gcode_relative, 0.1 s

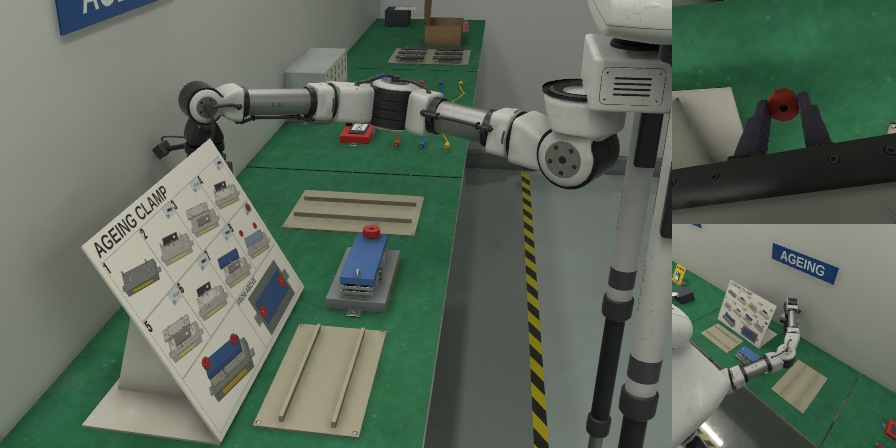R 874 51 79, 1 1 -100, 15 -99 -1, 30. Base. Camera 361 1310 657, 20 -89 -40, -98 -21 -2

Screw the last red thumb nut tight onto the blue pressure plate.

G91 G1 X-21.3 Y-14.0 Z3.8 A0.0 B-0.1 C3.1 S18.8
